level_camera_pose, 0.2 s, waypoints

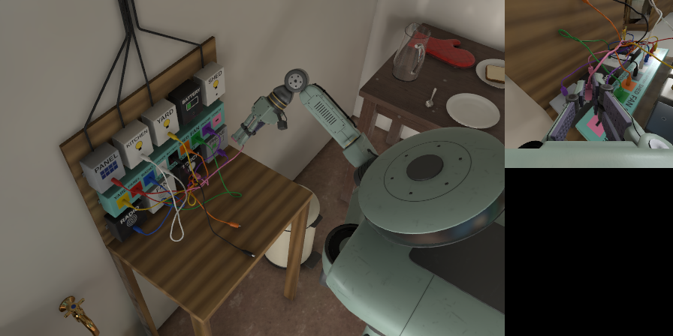R -34 1070 1021, -66 68 -32, -54 -73 -43, 11. Base. Camera 1250, 0 77 64, 100 0 0
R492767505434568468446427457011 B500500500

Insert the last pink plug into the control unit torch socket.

R488766510423536447475407473000
